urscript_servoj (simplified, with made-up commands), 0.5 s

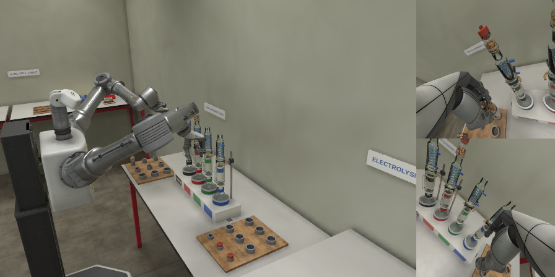R joints 118 77 -101 112 -90 58 -127, 572 -191 341, 0 0 -100, 99 17 0, 32, tips 13 17 134, 16 84 136, 6 47 80, -11 44 71. L joints 115 70 -93 129 82 -93 117, 584 219 360, 0 0 -100, -80 -60 0, 22, tips 15 -31 134, 26 -69 135, 7 -69 135, -11 -47 60. Torso joints 572. Base. Camera 13 -1412 924, 43 83 -35, 89 -46 -2
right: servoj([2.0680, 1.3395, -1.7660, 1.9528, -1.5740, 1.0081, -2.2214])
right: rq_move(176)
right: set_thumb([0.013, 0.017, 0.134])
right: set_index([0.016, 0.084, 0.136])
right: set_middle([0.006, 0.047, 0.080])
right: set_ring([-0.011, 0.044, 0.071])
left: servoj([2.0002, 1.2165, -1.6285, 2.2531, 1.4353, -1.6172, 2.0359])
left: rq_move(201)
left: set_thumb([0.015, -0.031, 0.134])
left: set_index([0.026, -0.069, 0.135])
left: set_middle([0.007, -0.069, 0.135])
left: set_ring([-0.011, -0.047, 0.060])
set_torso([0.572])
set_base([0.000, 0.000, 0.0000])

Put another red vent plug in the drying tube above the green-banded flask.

right: servoj([1.9323, 1.5465, -1.8560, 2.0701, -1.7315, 0.8695, -2.2676])
left: servoj([2.1329, 0.9836, -1.5466, 2.0639, 1.6066, -1.6986, 2.0527])
left: rq_move(237)
left: set_thumb([0.016, -0.048, 0.129])
left: set_index([0.025, -0.060, 0.133])
left: set_middle([0.007, -0.061, 0.132])
set_base([0.000, 0.000, -0.0001])
